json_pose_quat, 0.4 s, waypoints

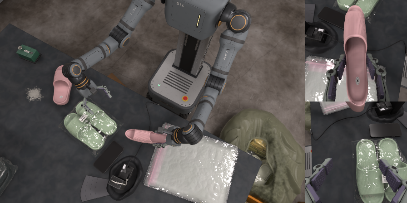R 641 -175 135, 13 59 -80, 98 -21 1, 106. L 642 144 120, 21 -56 -80, -94 -35 0, 49. Camera 869 249 1250, -31 -18 -93, -51 86 0
{"right": {"position": [0.641, -0.175, 0.135], "rotation": [0.196, -0.737, -0.596, -0.250], "gripper": 0.106}, "left": {"position": [0.642, 0.144, 0.120], "rotation": [0.180, 0.779, -0.541, 0.260], "gripper": 0.049}}

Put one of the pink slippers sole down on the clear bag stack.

{"right": {"position": [0.614, -0.302, 0.122], "rotation": [0.156, -0.821, -0.475, -0.276]}, "left": {"position": [0.624, 0.208, 0.120], "rotation": [0.113, 0.886, -0.339, 0.295], "gripper": 0.039}}
